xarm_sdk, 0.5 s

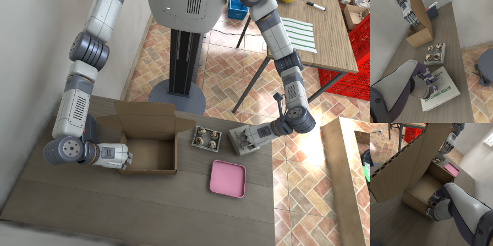R 643 -123 871, -13 -3 -99, -23 97 0, 4, tips 15 34 125, 22 53 126, 4 53 125, -13 54 120, -27 51 109. L 474 335 848, -13 -7 -99, -45 89 0, 9, tips 15 -32 125, 20 -56 126, 3 -56 125, -12 -55 122, -28 -52 109. Base. Camera 819 74 1583, -44 1 -90, -16 98 9
right.set_servo_cartesian([642.7, -123.3, 871.4, 179.9, -7.9, -166.5])
right.set_gripper_position(39)
right.move_thumb(15.4, 33.6, 124.9)
right.move_index(21.9, 53.0, 125.9)
right.move_middle(3.9, 52.9, 125.4)
right.move_ring(-12.6, 54.0, 120.4)
right.move_little(-26.7, 50.7, 108.8)
left.set_servo_cartesian([474.2, 335.1, 848.1, -179.9, -8.2, -153.3])
left.set_gripper_position(77)
left.move_thumb(15.1, -32.0, 124.6)
left.move_index(20.3, -55.5, 126.2)
left.move_middle(3.5, -55.8, 125.2)
left.move_ring(-12.4, -55.4, 121.7)
left.move_little(-27.9, -51.6, 109.3)
base.move(0.0, 0.0, 0.0)

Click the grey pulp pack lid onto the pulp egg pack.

right.set_servo_cartesian([643.2, -123.2, 871.1, 179.9, -7.9, -166.5])
right.set_gripper_position(0)
right.move_thumb(19.0, 55.7, 116.8)
right.move_index(19.7, 37.0, 119.0)
right.move_middle(4.0, 48.7, 123.4)
right.move_ring(-12.5, 53.8, 120.3)
right.move_little(-26.1, 49.1, 107.9)
left.set_servo_cartesian([479.4, 306.5, 894.9, -179.9, -8.2, -142.3])
left.set_gripper_position(0)
left.move_thumb(16.7, -55.5, 116.5)
left.move_index(19.8, -40.4, 120.5)
left.move_middle(3.9, -50.3, 123.0)
left.move_ring(-12.6, -52.3, 120.7)
left.move_little(-27.8, -51.3, 109.3)
base.move(0.1, 0.0, 0.0)
